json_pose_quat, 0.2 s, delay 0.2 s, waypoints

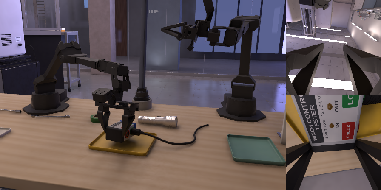R 471 -51 60, 22 -7 -97, 38 93 1, 65. L 391 111 392, -17 -98 12, 98 -18 -6, 36. Camera 1285 108 395, -97 -8 -25, -8 100 1
{"right": {"position": [0.471, -0.051, 0.060], "rotation": [0.117, 0.192, 0.974, -0.015], "gripper": 0.065}, "left": {"position": [0.391, 0.111, 0.392], "rotation": [0.465, 0.496, 0.442, -0.586], "gripper": 0.036}}

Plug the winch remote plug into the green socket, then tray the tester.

{"right": {"position": [0.472, -0.049, 0.039], "rotation": [0.120, 0.187, 0.975, -0.009], "gripper": 0.059}, "left": {"position": [0.390, 0.111, 0.391], "rotation": [0.465, 0.498, 0.442, -0.583]}}
